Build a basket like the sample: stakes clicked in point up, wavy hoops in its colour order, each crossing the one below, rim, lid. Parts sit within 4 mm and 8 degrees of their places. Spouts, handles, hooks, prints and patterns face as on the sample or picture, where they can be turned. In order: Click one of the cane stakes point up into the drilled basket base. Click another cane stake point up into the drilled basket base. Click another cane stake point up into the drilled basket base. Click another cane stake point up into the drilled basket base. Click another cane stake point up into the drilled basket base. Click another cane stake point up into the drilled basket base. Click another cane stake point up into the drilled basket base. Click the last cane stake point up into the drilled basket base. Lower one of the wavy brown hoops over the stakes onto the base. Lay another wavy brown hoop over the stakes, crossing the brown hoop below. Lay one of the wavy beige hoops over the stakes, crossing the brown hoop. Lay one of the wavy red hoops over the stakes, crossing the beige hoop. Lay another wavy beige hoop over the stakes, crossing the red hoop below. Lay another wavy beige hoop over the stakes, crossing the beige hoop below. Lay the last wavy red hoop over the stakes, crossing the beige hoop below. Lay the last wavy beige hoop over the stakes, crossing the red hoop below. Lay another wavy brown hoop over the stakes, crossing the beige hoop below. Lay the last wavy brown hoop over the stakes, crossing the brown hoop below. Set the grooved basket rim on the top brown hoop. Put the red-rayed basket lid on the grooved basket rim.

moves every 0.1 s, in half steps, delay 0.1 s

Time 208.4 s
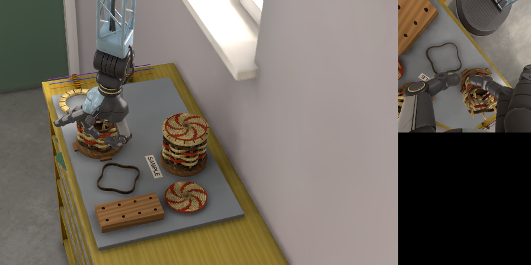C541 R450799578486599502408487537016t500479658i530625657m500518660r470622659e457620544

R500530500504464500500e511530503
R499532498504464500500e512530501
R501538497503470501500e513536502
R500546500503478501500e513546511
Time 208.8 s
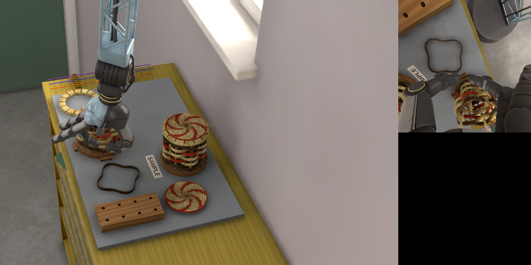C541 R450807578486599501402486512016t500479658i530625657m500518660r470622659e460628544

R501548502e509544518
R497546499e507540521
R499528498499500498500e502524517
Re498506510
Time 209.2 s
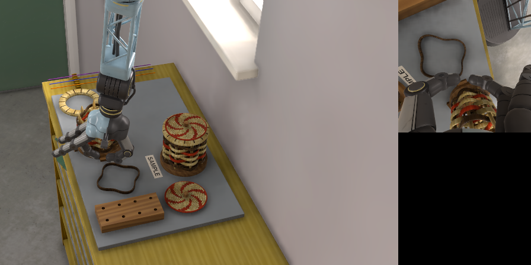C541 R450816578486599501401486507016t500479658i530625657m500518660r470622659e462636547

hold
hold
hold
R498520501
